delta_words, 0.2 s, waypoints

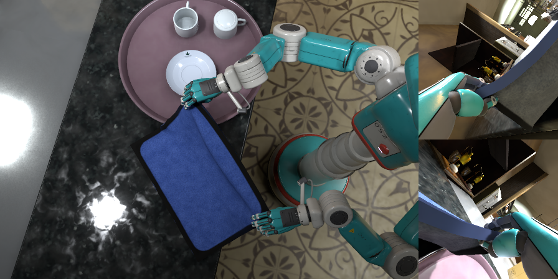R -47 857 262, -53 83 -17, -79 -55 -25, 1, tips 10 27 81, 14 39 83, 3 39 83, -8 33 80, -18 35 72. L 104 857 4, -66 74 -13, 73 67 15, 1, tips 10 -29 81, 14 -40 83, 2 -40 83, -8 -33 80, -19 -34 72. Camera 1995, 0 98 21, 100 0 0

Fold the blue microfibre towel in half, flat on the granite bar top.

R right 0 tipleft 1 close 1t501508497i499492497m500496498l500501500 L right 2 near 2 tipleft 1 close 1t501491496i499510497m501505497r500500500l500500500
